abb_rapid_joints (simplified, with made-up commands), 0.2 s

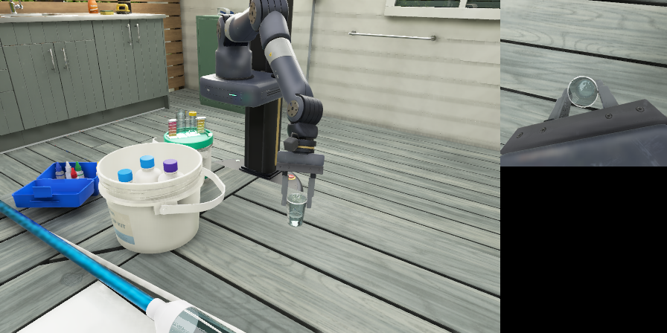R joints -54 83 39 -18 37 -140, 509 547 88, 36 18 -91, 44 -90 0, 49. Torso joints 374. Camera 1178 876 527, -74 -52 -43, -58 81 2
MoveAbsJ [-54.0,83.5,39.4,-18.3,37.0,-139.5], v10, fine, tool0;
g_MoveTo 48.5;
Set_torso [374.3];

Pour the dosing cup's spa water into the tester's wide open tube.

MoveAbsJ [-54.0,77.4,47.2,-22.4,37.4,-129.5], v200, fine, tool0;
g_MoveTo 45.1;
